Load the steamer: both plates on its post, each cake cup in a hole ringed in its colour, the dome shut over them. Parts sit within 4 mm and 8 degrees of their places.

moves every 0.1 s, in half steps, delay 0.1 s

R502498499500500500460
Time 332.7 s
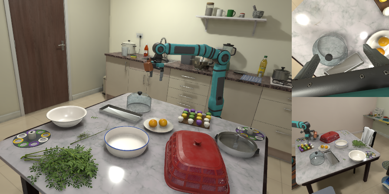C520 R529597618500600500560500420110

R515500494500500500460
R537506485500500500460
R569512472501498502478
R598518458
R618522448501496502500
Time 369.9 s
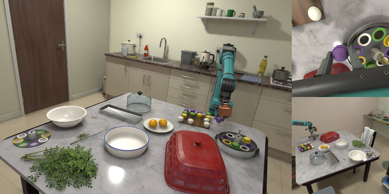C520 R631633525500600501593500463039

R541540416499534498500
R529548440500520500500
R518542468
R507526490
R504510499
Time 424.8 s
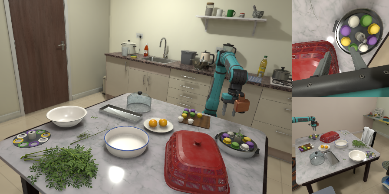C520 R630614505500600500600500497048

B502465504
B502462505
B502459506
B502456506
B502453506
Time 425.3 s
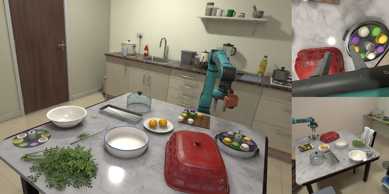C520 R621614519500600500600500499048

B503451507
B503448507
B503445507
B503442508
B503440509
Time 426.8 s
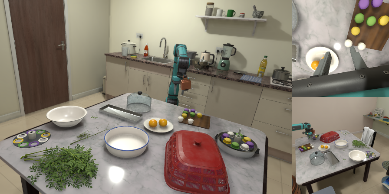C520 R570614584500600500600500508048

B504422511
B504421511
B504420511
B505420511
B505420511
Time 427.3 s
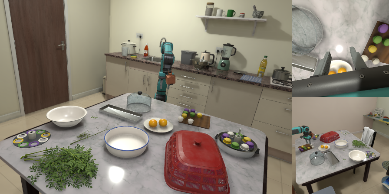C520 R545614613500600500599500512048

B505420511
B504420511
B504421510
B504421510
B505421511
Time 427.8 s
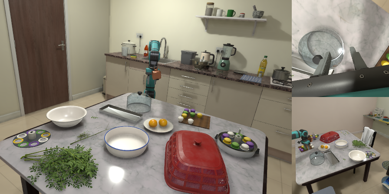C520 R520614639500600500599500516048

B505422511
B505423511
B504424510
B504425510
B504427510
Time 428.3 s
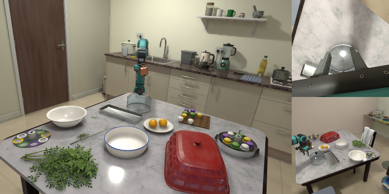C520 R494614664500600500598500520048

B504428510
B504430510
B504431509
B504433509
B504435509
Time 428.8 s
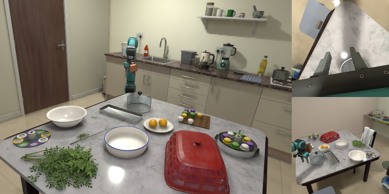C520 R470614685500600500597500523048

B503438509
B503441508
B503443508
B503445507
B503447507
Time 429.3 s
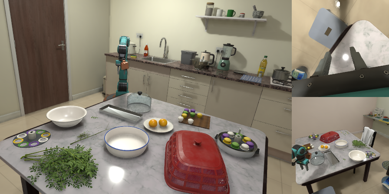C520 R450614702500600500597500526048

B503450507
B503454507
B502457506
B502460505
B502462505
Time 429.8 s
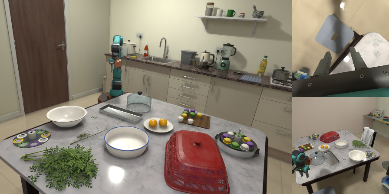C520 R433614716500600500596500528048

B502466505
B501469504
B501473504
B501476503
B501479503
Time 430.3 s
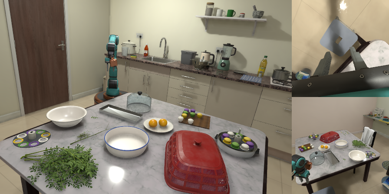C520 R422614724500600500595500530048

B501483502
B501487502
B501490501
B500493501
hold
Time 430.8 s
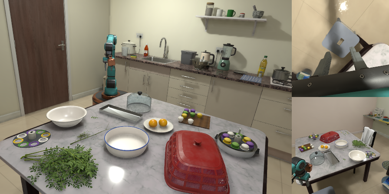C520 R416614728500600500595500531048

B502499501
B507499501
B512497502
B518496503
B523494504
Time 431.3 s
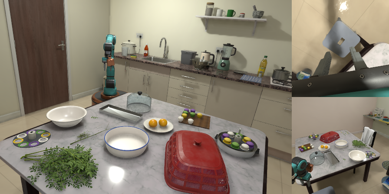C520 R414614726500600500595500531048

B528493504
B533492505
B538491506
B542490507
B547489507
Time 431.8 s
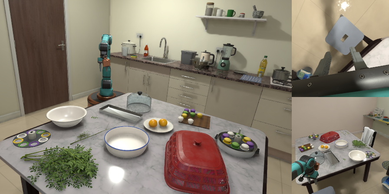C520 R405614714500600500594500533048

B551488508
B555487509
B558486510
B562485510
B565485510
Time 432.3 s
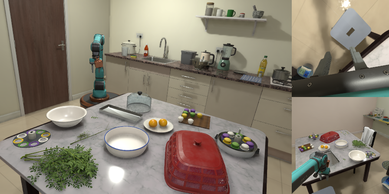C520 R390614695500600500593500536048

B568484510
B570484511
B571483512
B573483512
B574482512
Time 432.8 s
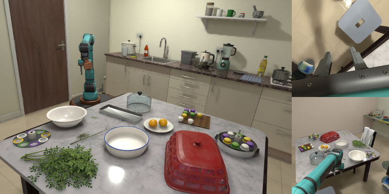C520 R372614668500600500592500539048

B576482512
B576482512
B576482512
B575482512
B575483512
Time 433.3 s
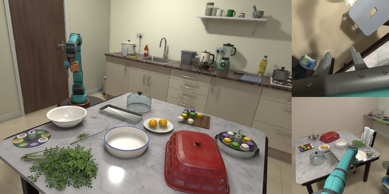C520 R354614639500600500590500543048

B574483512
B572483512
B570483511
B568484510
B565485510
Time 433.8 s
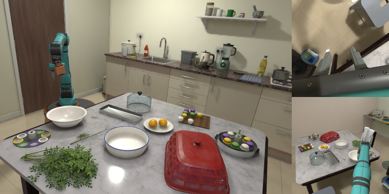C520 R337614609500600500588500547048

B562485510
B559486510
B556487509
B552488508
B547488508
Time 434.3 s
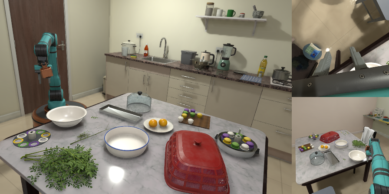C520 R325614587500600500587500550048

B543489507
B539491506
B534492505
B529493505
B524494504
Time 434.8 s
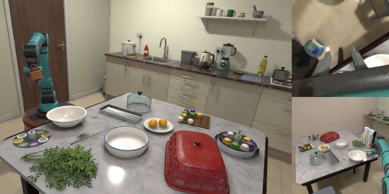C520 R316614568500600500585500552048

B519496503
B513497502
B507498501
hold
hold
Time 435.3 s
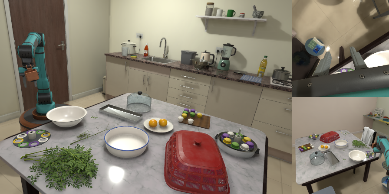C520 R314614562500600500585500553048

hold
R498498501
hold
hold
R509504481500500500504
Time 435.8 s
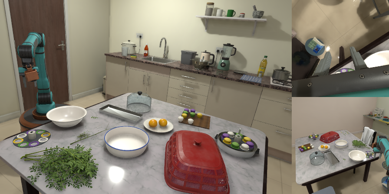C520 R313614562500600500585500553048

R523512456
R538524421
R550532397
R558538382
R561540377
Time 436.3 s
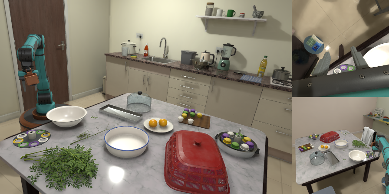C520 R320618550500600501585500553052

R563540375498502499500
R562540373
R562540373
R562544373
R563546375
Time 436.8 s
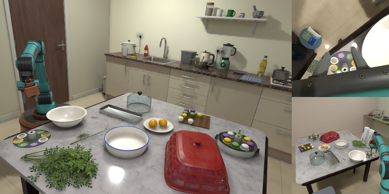C520 R333626524500600500585500552052

R561550377
R560556379
R559566384
R553576394
R545584408500502500500
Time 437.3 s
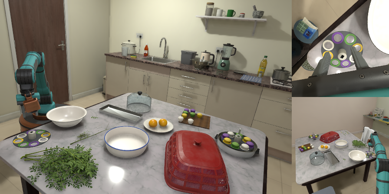C520 R346638499500600500585500552052

R530580438
R517568466
R507542488
hold
hold
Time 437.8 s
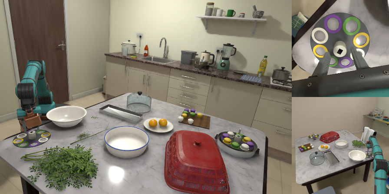C520 R351652488500600500586500551052

hold
hold
hold
R498508501
R498518499
R498528499
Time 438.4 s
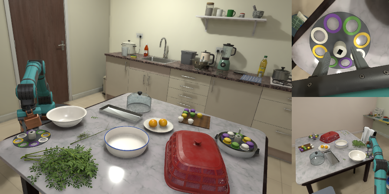C520 R351654488500600500586500551052

R498530499
R498524501
R499516502
R501508502
hold
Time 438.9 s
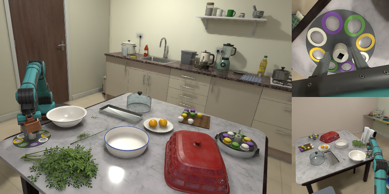C520 R351659487500600500586500551052

R501500502
R499498502499500498476
hold
hold
hold
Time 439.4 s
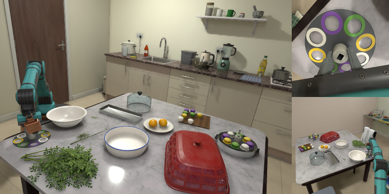C520 R351660487500600500586500551035

R499486502
R499466502
R499434502498500501504
R499402504
R496378509
R494362516
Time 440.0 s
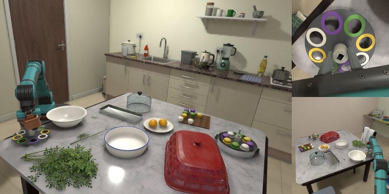C520 R351652487500600500586500551035

R489358526
R484358538
R478370556
R470386577500502500500
R461410598
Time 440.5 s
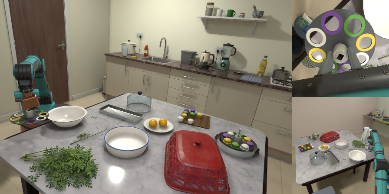C520 R349625492500600499586500551035

R454436617500504500500
R448458627500506500500
R446472633
R446476633500506500500
R446478635502506499500
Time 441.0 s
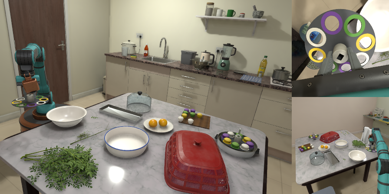C520 R341613512500600499587500549035

R448480633
R449480629500504500500
R453482615500504500500
R461484592
R474488563
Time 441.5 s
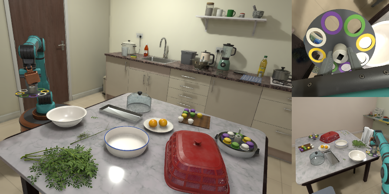C520 R329609540500600499589500546035

hold
R494496516
R498496507
hold
hold
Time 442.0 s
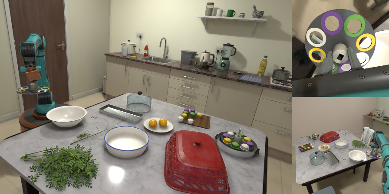C520 R326609548500600500589500545035

hold
B497501500
B492502499
B486503499
B480505498
B474506498
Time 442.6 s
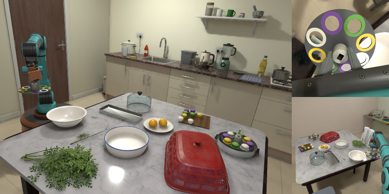C520 R328609551500600500589500545035

B468508497
B463509497
B458510496
B453511496
B448513496
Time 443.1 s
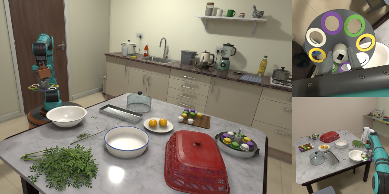C520 R336609567500600500590500544035

B444514495
B440515495
B436515494
B433516494
B431517494
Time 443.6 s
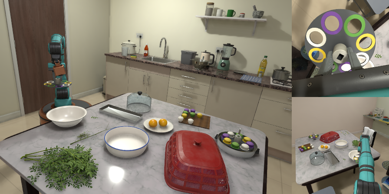C520 R348609589500600500591500543035

B429518494
B428518494
B426518494
B425518494
B425518493
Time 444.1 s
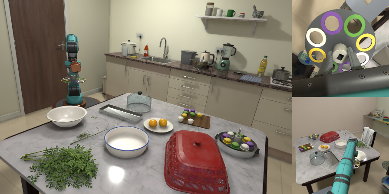C520 R368609622500600500592500540035

B425518493
B426518494
B427518494
B429518494
B431517494
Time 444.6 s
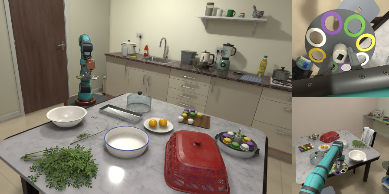C520 R387609653500600500592500538035

B434516494
B437516494
B440515495
B444514496
B448512496
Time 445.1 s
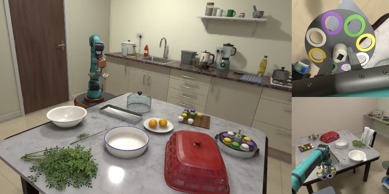C520 R404609679500600500593500536035

B453511496
B458510496
B463509497
B468508497
B474506498
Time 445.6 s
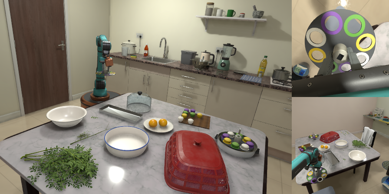C520 R416609697500600500594500535035

B480505498
B486503499
B492502499
B497501500
B500503499
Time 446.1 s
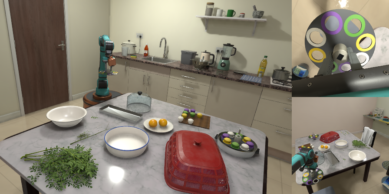C520 R420609703500600500594500535035

B501507499
B501512499
B501516499
B501520498
B501524498
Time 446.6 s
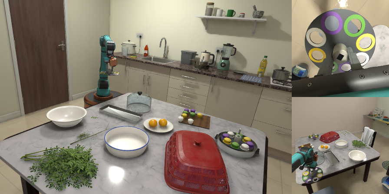C520 R424609701500600500594500534035

B501528498
B501532498
B501536497
B501540497
B502544496
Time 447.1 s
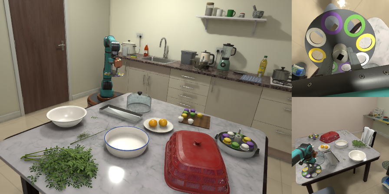C520 R437609693500600500594500533035

B502547496
B502551496
B502554496
B503557496
B503559495
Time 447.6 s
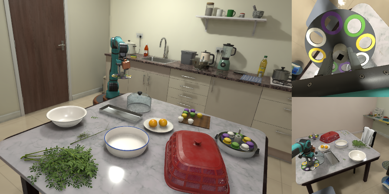C520 R457609680500600500595500532035

B503562495
B503565495
B503568495
B503570494
B503572494
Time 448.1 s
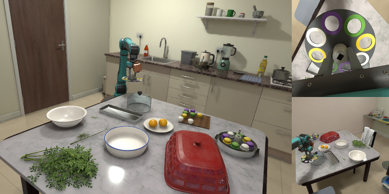C520 R483609662500600500595500530035

B503573494
B503575494
B503576494
B504577494
B504578494
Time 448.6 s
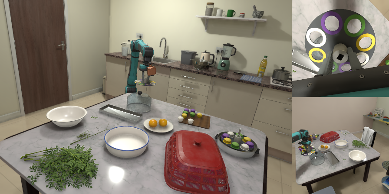C520 R512609641500600500596500528035

B504579494
B503579494
B503579494
B503579493
B504579493
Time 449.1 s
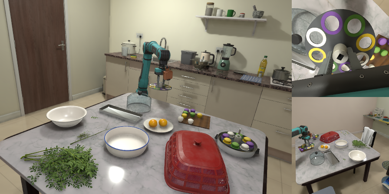C520 R543608619500600500597500526035

B504579494
B504578494
B503576494
B503575494
B503574494
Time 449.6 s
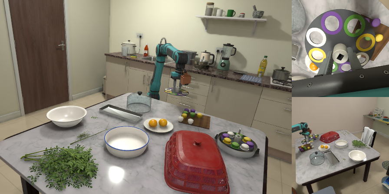C520 R572609596500600500597500524035

B503572494
B503570494
B503568495
B503566495
B503563495
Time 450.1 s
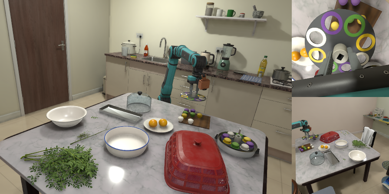C520 R598609574500600500598500522035

B503561495
B503558495
B502555496
B502551496
B502548496
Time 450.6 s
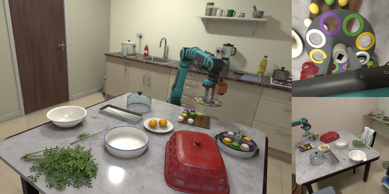C520 R620609556500600500598500520035

B502544496
B502541497
B502537497
B501534497
B501529498
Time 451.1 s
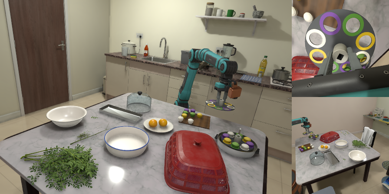C520 R634609544500600500598500519035

B501525498
B501521498
B501517499
B500513499
B500509499
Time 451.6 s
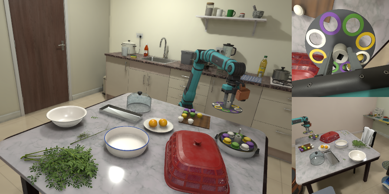C520 R643609536500600500598500518035

hold
hold
hold
hold
hold
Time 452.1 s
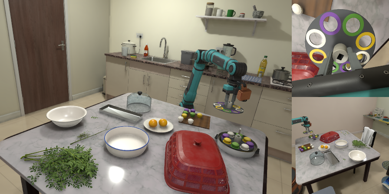C520 R644608535500600500598500518035

R505498480
R510498456500502500500
R519502420500506500500
R526504393500510500500
R530508377500514500500
